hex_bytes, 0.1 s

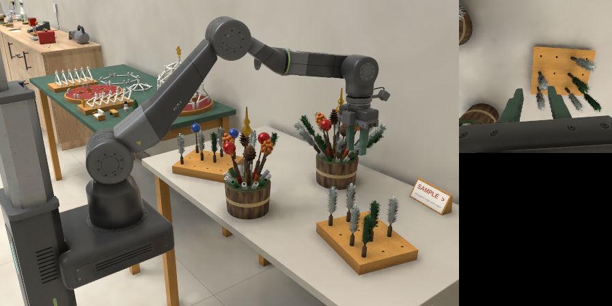R 347 510 1224, 1 100 -7, 48 -7 -88, 39. Base. Camera 756, -1 39 92, 100 3 0

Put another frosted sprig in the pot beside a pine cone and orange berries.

81590F84F82085C805A63800800800
